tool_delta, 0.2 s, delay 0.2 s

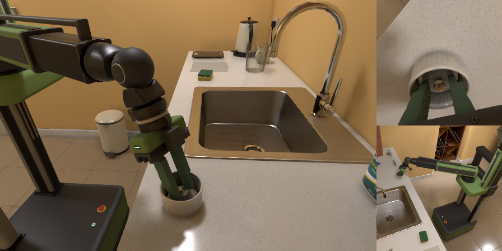R -22 349 334, 30 93 -22, 59 0 81, 31. Camera 555, -1 51 86, 100 2 0

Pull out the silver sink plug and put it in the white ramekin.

R485500461500499500500
